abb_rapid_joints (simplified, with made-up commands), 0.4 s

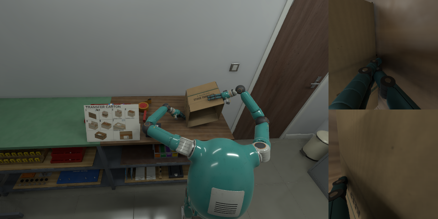R joints 99 47 -31 85 96 -82 -52, 589 -9 235, 16 72 -68, -40 68 62, 126, tips 0 -85 140, 12 74 147, -12 74 147. L joints 66 75 -40 90 117 -57 -67, 578 232 10, 23 -69 -68, -2 70 -71, 0, tips 0 -22 143, 12 -11 156, -12 -13 156. Torso joints 397. Base. Camera -613 346 1135, 75 4 -66, 9 -100 4
T_ROB_R: MoveAbsJ [98.5,46.7,-30.9,84.8,96.0,-81.8,-52.4], v10, fine, tool0;
T_ROB_R: g_MoveTo 126.1;
T_ROB_R: Set_thumb [0.0,-85.4,140.2];
T_ROB_R: Set_index [11.5,73.9,146.7];
T_ROB_R: Set_middle [-11.5,73.6,147.0];
T_ROB_L: MoveAbsJ [65.7,75.3,-40.4,90.3,117.5,-56.8,-67.2], v10, fine, tool0;
T_ROB_L: g_MoveTo 0.0;
T_ROB_L: Set_thumb [0.0,-21.7,143.3];
T_ROB_L: Set_index [11.5,-11.0,155.7];
T_ROB_L: Set_middle [-11.5,-12.7,155.9];
Set_torso [396.9];
Set_base [0.0,0.0,0.0];

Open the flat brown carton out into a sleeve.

T_ROB_R: MoveAbsJ [97.8,40.7,-34.5,87.3,90.4,-76.5,-47.3], v200, fine, tool0;
T_ROB_R: Set_thumb [0.0,-69.6,146.8];
T_ROB_R: Set_index [11.5,73.5,146.9];
T_ROB_R: Set_middle [-11.5,72.9,147.0];
T_ROB_L: MoveAbsJ [59.9,74.3,-36.3,89.9,121.4,-53.6,-75.6], v60, fine, tool0;
T_ROB_L: Set_thumb [0.0,-35.2,133.9];
T_ROB_L: Set_index [11.5,12.2,148.4];
T_ROB_L: Set_middle [-11.5,-7.8,155.0];
